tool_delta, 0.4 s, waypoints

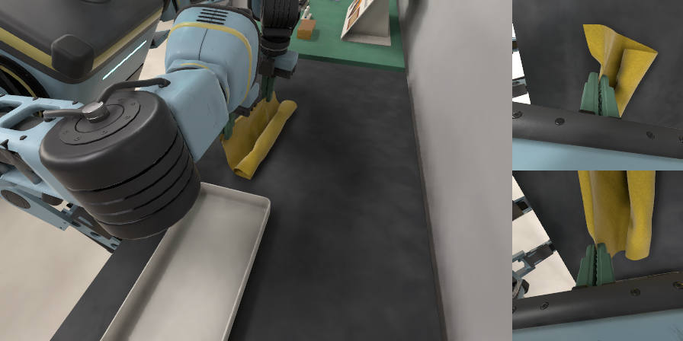R -61 374 481, -9 100 3, 92 10 -37, 2. L 32 391 656, -8 100 3, 92 8 -37, 2. Camera 444, 1 71 70, 100 -1 0

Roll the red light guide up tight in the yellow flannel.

R500564474510499500498 L500544484511500500499
